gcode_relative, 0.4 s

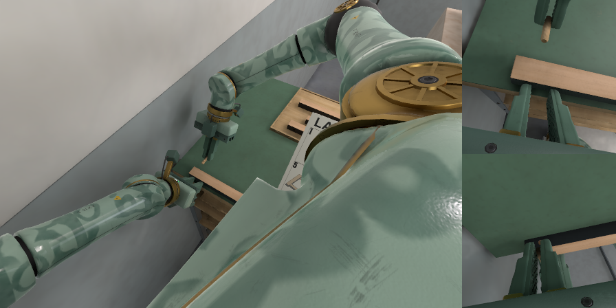R 379 -321 52, -5 49 -87, -99 -11 0, 6. L 362 -238 18, 7 -66 -75, -99 -11 1, 20. Base. Head -52 54. Camera 84 -57 604, 36 -45 -81, -78 -62 0

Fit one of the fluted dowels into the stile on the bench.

T1 G91 G1 X-0.8 Y6.1 Z-29.6 A0.5 B0.3 C0.1 S0.5
